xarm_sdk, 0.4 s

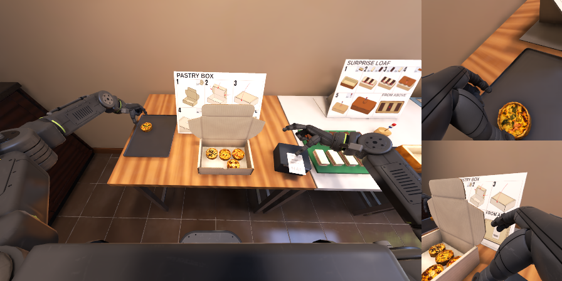R 442 -301 169, -4 78 -62, 93 25 26, 81, tips 13 -11 103, 20 89 104, 5 90 105, -8 34 56, -18 33 50. L 656 356 77, -4 -13 -99, -96 28 0, 46, tips 12 1 105, 13 -79 106, 5 -37 62, -8 -34 55, -18 -33 50. Base. Head 0 53. Camera 128 0 586, 61 0 -80, 0 -100 0
right.set_servo_cartesian([442.2, -300.6, 169.5, 157.3, -47.8, 122.2])
right.set_gripper_position(850)
right.move_thumb(12.6, -10.5, 103.2)
right.move_index(19.7, 89.0, 104.3)
right.move_middle(5.5, 89.6, 105.3)
right.move_ring(-8.2, 33.6, 55.6)
right.move_little(-18.1, 33.1, 50.2)
left.set_servo_cartesian([655.9, 356.1, 76.7, -179.9, -8.0, -106.1])
left.set_gripper_position(488)
left.move_thumb(12.3, 0.7, 104.5)
left.move_index(12.8, -79.5, 105.6)
left.move_middle(5.3, -36.8, 62.3)
left.move_ring(-8.0, -33.7, 55.3)
left.move_little(-17.6, -32.9, 49.7)
base.move(0.0, 0.0, 0.0)
head.move(0.0, 52.6)

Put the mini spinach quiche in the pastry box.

right.set_servo_cartesian([442.3, -300.5, 169.5, 157.3, -47.7, 122.2])
right.move_thumb(12.5, -10.3, 103.3)
right.move_ring(-7.8, 33.3, 56.0)
right.move_little(-17.9, 33.2, 50.1)
left.set_servo_cartesian([651.7, 357.2, 32.1, -179.9, -8.0, -106.1])
left.set_gripper_position(516)
left.move_thumb(12.3, 2.7, 104.5)
left.move_index(12.8, -81.4, 105.6)
left.move_middle(5.4, -36.9, 62.1)
left.move_ring(-8.0, -33.7, 55.0)
left.move_little(-17.9, -33.2, 49.2)
base.move(0.0, 0.1, 0.0)
